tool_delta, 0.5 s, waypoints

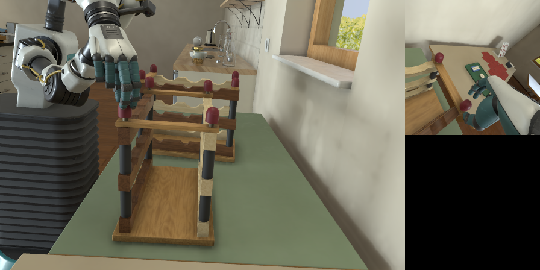R -141 143 611, 3 100 -1, 50 -2 -87, 40, tips 15 19 124, 24 74 126, 6 73 125, -10 39 62, -22 39 56. Base. Camera 455, 2 32 95, 100 -7 0

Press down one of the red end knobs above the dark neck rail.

R501501431500500500499t500501500i500501500m501501500r500502504l501499502 B500500500
